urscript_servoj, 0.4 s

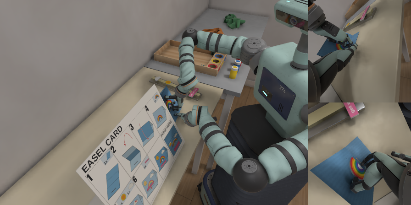R joints 82 65 -81 123 -147 100 80, 469 -240 32, 70 -44 -56, -49 28 -83, 26, tips 13 13 90, 13 66 91, 5 38 54. L joints 79 29 -77 101 79 -58 31, 415 -99 -10, 1 0 -100, -23 97 0, 25, tips 46 -87 62, 22 -121 82, 4 -129 85. Torso joints 212. Base. Camera 690 540 737, -15 -74 -65, -98 20 0
servoj([1.4261, 1.1393, -1.4207, 2.1496, -2.5611, 1.7501, 1.3927]) # right
rq_move(172) # right
set_thumb([0.013, 0.013, 0.090]) # right
set_index([0.013, 0.066, 0.091]) # right
set_middle([0.005, 0.038, 0.054]) # right
servoj([1.3764, 0.5006, -1.3361, 1.7688, 1.3705, -1.0113, 0.5376]) # left
rq_move(176) # left
set_thumb([0.046, -0.087, 0.062]) # left
set_index([0.022, -0.121, 0.082]) # left
set_middle([0.004, -0.129, 0.085]) # left
set_torso([0.212])
set_base([0.000, 0.000, 0.0000])

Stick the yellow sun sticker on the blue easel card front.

servoj([1.4485, 1.1455, -1.4150, 2.2063, -2.5595, 1.7923, 1.4174]) # right
rq_move(150) # right
set_thumb([0.013, 0.009, 0.092]) # right
set_index([0.013, 0.071, 0.093]) # right
set_middle([0.005, 0.037, 0.060]) # right
servoj([1.3920, 0.4877, -1.3541, 1.7472, 1.4053, -1.0401, 0.5387]) # left
rq_move(221) # left
set_middle([0.005, -0.104, 0.105]) # left
set_base([0.000, 0.000, 0.0002])
